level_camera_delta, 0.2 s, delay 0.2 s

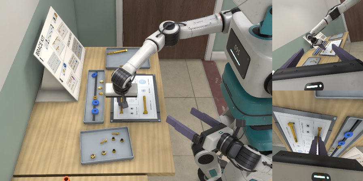R -42 993 1046, -2 90 44, -100 0 -4, 7. L 181 803 784, -68 7 73, 71 33 62, 128. Camera 1017, 2 66 75, 100 -2 0

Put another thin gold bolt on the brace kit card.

R500501500500500500533 L500500500
